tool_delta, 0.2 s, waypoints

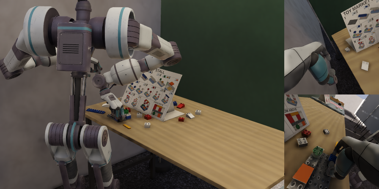R -143 816 1952, 10 99 8, 58 0 -82, 14, tips 25 34 132, 26 81 135, 8 56 79. L -337 655 2337, 6 99 -11, -75 -3 -66, 24, tips 24 -27 133, 25 -89 135, 9 -55 92. Base. Camera 826, 0 32 95, 100 0 0

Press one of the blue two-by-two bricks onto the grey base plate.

R500500498500500500501t500499500i500501500m500500500 L500500499500500500501t500500500i500500500m500500500 B500500500
